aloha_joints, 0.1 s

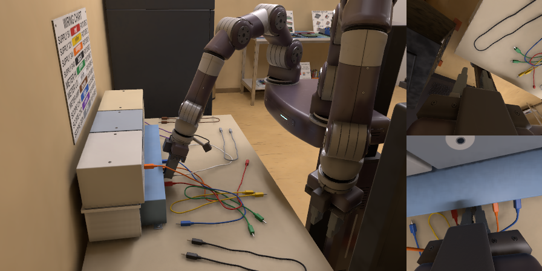R joints -30 41 48 62 -40 15 67, 508 24 850, 34 0 -94, 0 -100 0, 11. L joints 61 21 31 107 -1 34 -37, 200 445 956, -10 -18 -98, 41 -90 12, 32. Torso joints 770. Base. Camera 551 933 1415, -15 -89 -43, -99 16 1
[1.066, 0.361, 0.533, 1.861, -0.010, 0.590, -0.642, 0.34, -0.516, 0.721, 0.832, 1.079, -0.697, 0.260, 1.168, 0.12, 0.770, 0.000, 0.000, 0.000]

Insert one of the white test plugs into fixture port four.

[1.065, 0.362, 0.533, 1.860, -0.010, 0.590, -0.641, 0.34, -0.516, 0.718, 0.846, 1.061, -0.720, 0.263, 1.190, 0.00, 0.770, 0.000, 0.000, 0.000]
